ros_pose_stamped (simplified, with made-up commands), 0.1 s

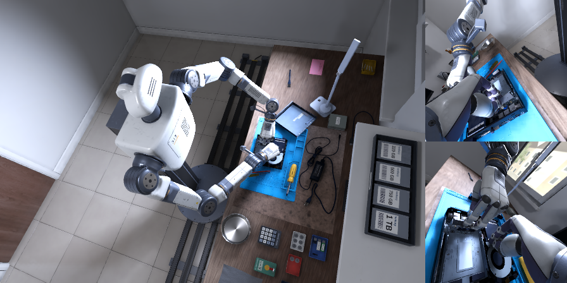R 462 215 797, 17 26 -95, 48 82 31, 0, tips 15 49 121, 24 49 125, 6 49 123, -10 43 56, -22 42 51. L 400 272 796, 0 -15 -99, -1 99 -15, 0, tips 15 -44 123, 23 -53 125, 6 -53 126, -10 -42 56, -22 -42 51. Base. Camera 551 -374 2179, -28 37 -89, 94 30 -18
right_pose: {position: {x: 0.4618, y: 0.2151, z: 0.7974}, orientation: {x: 0.261, y: 0.952, z: 0.151, w: 0.045}}
right_gripper: {position: 0.0000}
right_thumb: {thumb_x: 0.0153, thumb_y: 0.0492, thumb_z: 0.1215}
right_index: {index_x: 0.0240, index_y: 0.0486, index_z: 0.1247}
right_middle: {middle_x: 0.0061, middle_y: 0.0486, middle_z: 0.1233}
right_ring: {ring_x: -0.0102, ring_y: 0.0428, ring_z: 0.0557}
right_little: {little_x: -0.0221, little_y: 0.0422, little_z: 0.0509}
left_pose: {position: {x: 0.4004, y: 0.2722, z: 0.7959}, orientation: {x: 0.004, y: -0.997, z: 0.073, w: 0.001}}
left_gripper: {position: 0.0000}
left_thumb: {thumb_x: 0.0152, thumb_y: -0.0438, thumb_z: 0.1226}
left_index: {index_x: 0.0234, index_y: -0.0535, index_z: 0.1252}
left_middle: {middle_x: 0.0060, middle_y: -0.0534, middle_z: 0.1256}
left_ring: {ring_x: -0.0102, ring_y: -0.0420, ring_z: 0.0559}
left_little: {little_x: -0.0218, little_y: -0.0418, little_z: 0.0507}
base: {forward: 0.0000, left: 0.0000, turn_left: 0.000}

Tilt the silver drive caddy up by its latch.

right_pose: {position: {x: 0.4610, y: 0.2127, z: 0.7873}, orientation: {x: 0.262, y: 0.953, z: 0.145, w: 0.043}}
right_thumb: {thumb_x: 0.0203, thumb_y: 0.0791, thumb_z: 0.1025}
right_index: {index_x: 0.0179, index_y: 0.0313, index_z: 0.1155}
right_middle: {middle_x: 0.0036, middle_y: 0.0334, middle_z: 0.1136}
right_ring: {ring_x: -0.0103, ring_y: 0.0426, ring_z: 0.0564}
right_little: {little_x: -0.0218, little_y: 0.0421, little_z: 0.0511}
left_pose: {position: {x: 0.4004, y: 0.2722, z: 0.8019}, orientation: {x: 0.004, y: -0.997, z: 0.075, w: 0.001}}
left_gripper: {position: 0.0005}
left_thumb: {thumb_x: 0.0212, thumb_y: -0.0828, thumb_z: 0.0966}
left_index: {index_x: 0.0176, index_y: -0.0306, index_z: 0.1125}
left_middle: {middle_x: 0.0042, middle_y: -0.0294, middle_z: 0.1094}
left_ring: {ring_x: -0.0104, ring_y: -0.0422, ring_z: 0.0557}
left_little: {little_x: -0.0214, little_y: -0.0418, little_z: 0.0506}
base: {forward: 0.0000, left: -0.0002, turn_left: 0.000}
